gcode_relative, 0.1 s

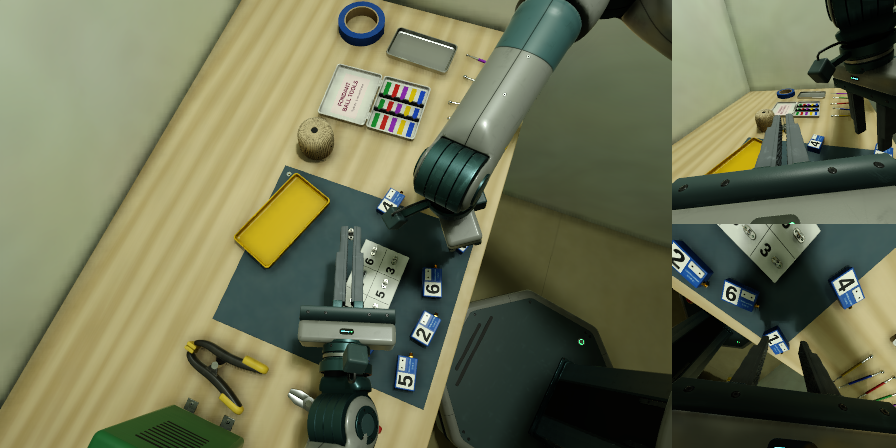R 475 -87 73, -19 -18 -97, 70 -72 0, 50. L 607 50 169, 49 -85 -19, -87 -50 0, 8. Camera 520 177 732, 20 -22 -95, -84 -54 -5

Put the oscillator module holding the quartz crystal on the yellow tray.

T1 G91 G1 X6.5 Y-1.6 Z2.2 A0.0 B0.0 C-7.9 S49.9
T2 G91 G1 X0.0 Y0.0 Z0.0 A0.0 B0.0 C0.0 S0.1
